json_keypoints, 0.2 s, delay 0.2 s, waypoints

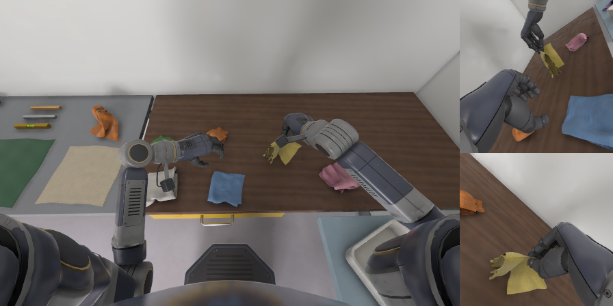R 494 -191 958, 19 3 -98, 97 15 19, 0, tips 17 37 124, 21 49 125, 5 46 125, -12 47 122, -28 49 109. L 415 56 941, 18 -34 -92, -43 82 -39, 42, tips 15 -18 124, 21 -76 125, 4 -75 125, -12 -76 122, -27 -78 109. Base. Head 0 57. Camera 102 -1 1469, 54 0 -84, 0 -100 0
{"right": {"points": [471.7, -194.6, 1076.3, 484.5, -192.7, 956.5, 503.9, -189.7, 960.3], "thumb": [16.9, 36.7, 123.6], "index": [21.4, 49.2, 125.3], "middle": [5.4, 46.1, 124.8], "ring": [-12.4, 47.0, 121.6], "little": [-27.8, 49.3, 109.0]}, "left": {"points": [393.6, 96.5, 1052.1, 401.7, 81.0, 929.4, 428.6, 30.3, 953.4], "thumb": [15.2, -18.2, 124.5], "index": [20.7, -75.7, 125.4], "middle": [4.3, -75.3, 125.1], "ring": [-12.3, -76.1, 121.5], "little": [-27.4, -77.8, 109.0]}, "base": [0.0, 0.0, 0.000], "head": [-0.001, 1.001]}

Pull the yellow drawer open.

{"right": {"points": [473.1, -192.1, 1075.8, 486.2, -191.0, 956.0, 507.0, -189.6, 960.2], "thumb": [20.3, 72.8, 103.6], "index": [18.2, 27.2, 113.9], "middle": [4.8, 36.4, 118.9], "ring": [-12.4, 47.2, 121.5], "little": [-27.7, 50.1, 109.0]}, "left": {"points": [393.7, 96.5, 1052.1, 401.8, 81.0, 929.3, 428.8, 30.2, 953.3], "thumb": [15.1, -17.4, 124.8], "index": [20.5, -76.8, 125.2], "middle": [4.4, -75.1, 125.0], "ring": [-12.2, -76.2, 121.5], "little": [-27.1, -77.8, 109.6]}, "base": [0.6, 0.7, 0.000]}
